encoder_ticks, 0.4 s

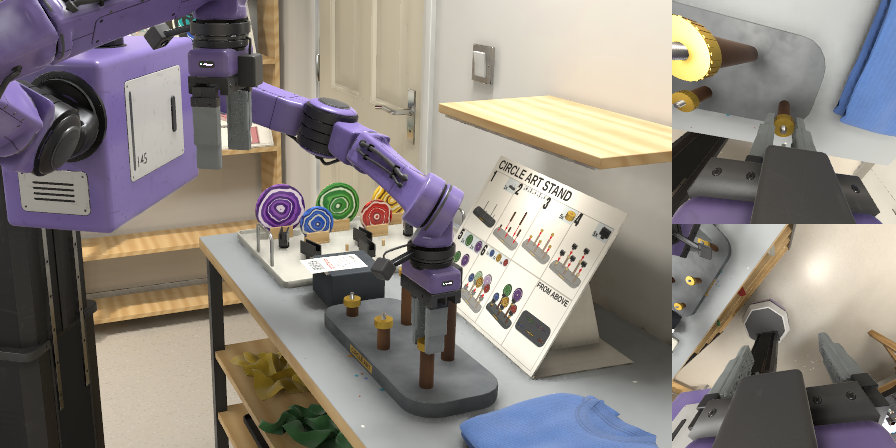R joints 153 70 61 128 78 130 -170, 336 -255 429, 0 0 -100, 0 -100 0, 94. L joints 75 -1 91 52 -73 -99 122, 565 -42 104, 0 0 -100, 60 -80 0, 27. Torso joints 815. Base. Camera 707 -1243 665, -22 93 -30, 97 23 0
3794,2846,2747,3501,2940,3524,110,94,2898,2032,3089,2643,1216,923,3432,27,815,0,0,2048

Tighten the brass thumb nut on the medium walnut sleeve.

3794,2845,2747,3501,2941,3524,110,94,2871,2031,3138,2644,1177,895,2754,19,815,0,0,2048
